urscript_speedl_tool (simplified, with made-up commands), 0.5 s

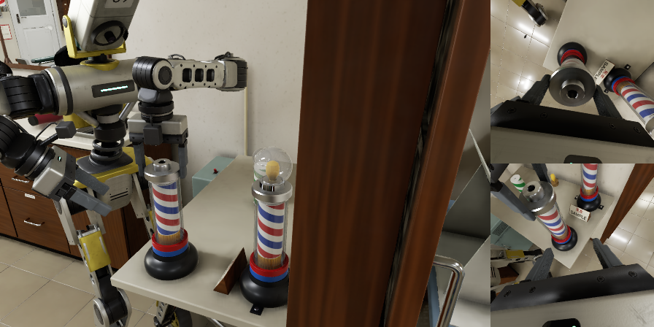R -277 363 627, 66 71 26, 37 -1 -93, 76. L -178 350 723, 0 100 0, 99 0 -11, 80. Base. Camera 1399, 0 42 91, 100 0 0

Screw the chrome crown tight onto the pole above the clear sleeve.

right: speedl(in_tool([0.000, 0.000, 0.000, 0.00, 0.00, 0.00]), a=5)
right: rq_move(80)
left: speedl(in_tool([-0.001, 0.000, 0.000, 0.00, 0.00, 0.42]), a=5)
left: rq_move(78)
set_base([0.000, 0.000, 0.000])
